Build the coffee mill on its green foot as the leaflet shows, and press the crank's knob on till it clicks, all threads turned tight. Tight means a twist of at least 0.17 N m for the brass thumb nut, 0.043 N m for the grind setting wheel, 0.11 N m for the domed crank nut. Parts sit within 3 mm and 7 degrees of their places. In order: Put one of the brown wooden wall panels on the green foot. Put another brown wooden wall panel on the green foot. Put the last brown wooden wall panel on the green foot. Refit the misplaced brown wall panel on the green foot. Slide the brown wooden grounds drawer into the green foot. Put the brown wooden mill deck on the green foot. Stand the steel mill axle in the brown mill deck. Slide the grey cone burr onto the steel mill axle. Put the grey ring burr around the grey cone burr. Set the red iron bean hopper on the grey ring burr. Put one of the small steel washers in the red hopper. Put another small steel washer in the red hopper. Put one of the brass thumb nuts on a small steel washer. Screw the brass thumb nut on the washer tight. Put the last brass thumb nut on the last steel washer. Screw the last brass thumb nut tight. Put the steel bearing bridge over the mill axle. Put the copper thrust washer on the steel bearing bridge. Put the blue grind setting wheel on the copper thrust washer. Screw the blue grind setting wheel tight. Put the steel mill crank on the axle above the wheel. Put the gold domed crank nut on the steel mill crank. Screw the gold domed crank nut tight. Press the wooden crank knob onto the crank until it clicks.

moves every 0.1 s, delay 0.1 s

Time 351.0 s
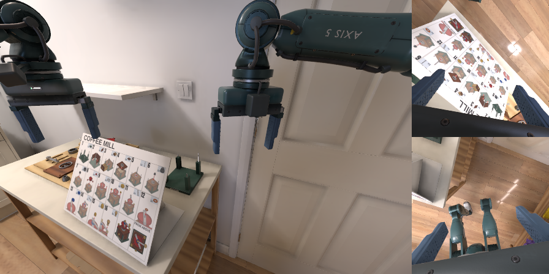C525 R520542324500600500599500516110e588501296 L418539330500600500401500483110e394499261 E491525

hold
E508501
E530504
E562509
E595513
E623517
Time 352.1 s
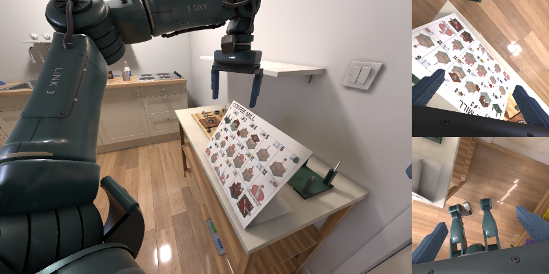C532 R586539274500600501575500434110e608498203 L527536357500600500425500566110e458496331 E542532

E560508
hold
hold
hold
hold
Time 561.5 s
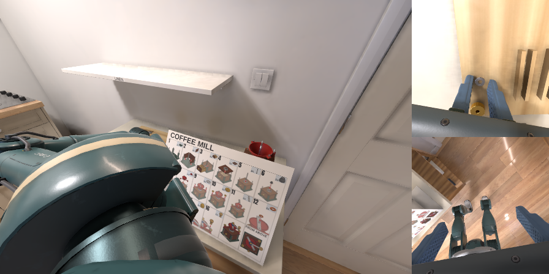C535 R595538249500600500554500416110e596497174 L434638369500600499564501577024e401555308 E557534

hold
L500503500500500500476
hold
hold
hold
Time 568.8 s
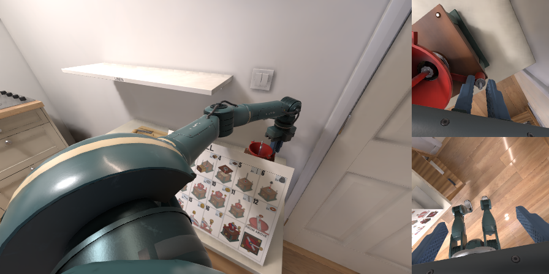C535 R595538249500600501554500416110e597497175 L575611382499600500594501535020e509553348 E557534

L500478498
L498467495502498499500
L494462490505496500515
L488460483509493500500
L482462476511490499500
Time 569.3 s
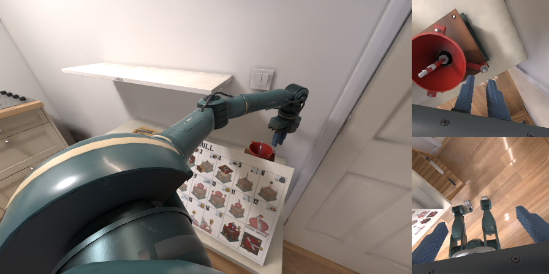C535 R595538249500600500554500416110e597497174 L574596379499600506592499539025e505548351 E557534

L473467472512489497500
L466471472511489495500
L460476476508490493500
L456479481505492491500
L452482486502493490500
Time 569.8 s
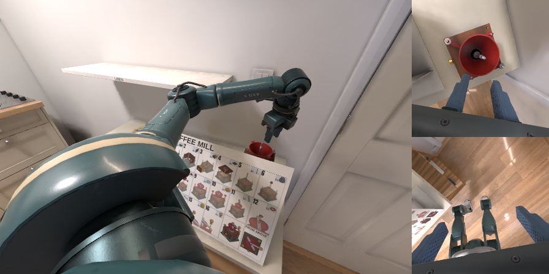C535 R595538249500600501554500416110e596497175 L557580366505596526582481554035e484543357 E557534

L450484490500494490500
L449486494499496491500
L449487497498496492500
L448488500498496493500
L447489502498497494500
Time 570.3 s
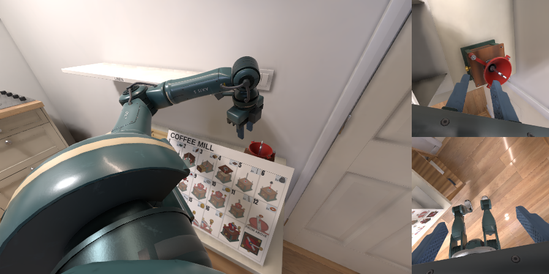C535 R595538249500600501554500416110e597497174 L530572361520594528572467561035e452542355 E557534

L447489505497497495500
L447489507497496497500
Re500500499 L447490509498496499500e456506467
L446492510498496500500e462509467
L446494511498497501500e467509467
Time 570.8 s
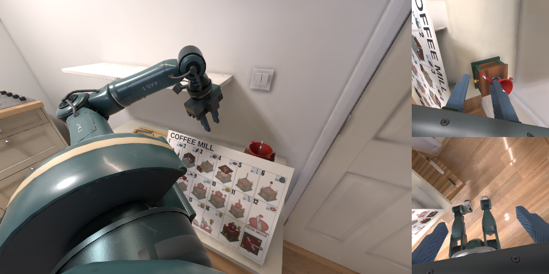C535 R595538249500600501554501416110e597497175 L501566365525593526565464567035e422543339 E557534

L446495512498497502500e473507469
L447497513498497502500e478507471
L447501513497498503500
L447507513496500504500
L448513513496501505500e485494474
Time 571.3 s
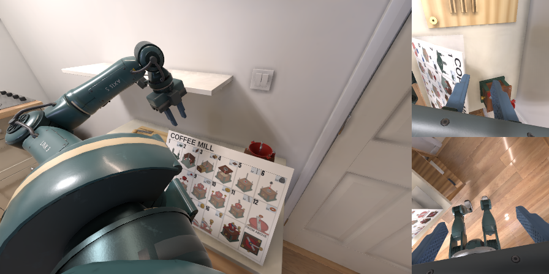C535 R595539249500600501554500416110e597497175 L472565371521595522564470571035e408548322 E557534

L451522511495502505500e486493474
L456530508494502505500
L463538504493502505500
L470545500492501504500
L477549496492498503500e496505489
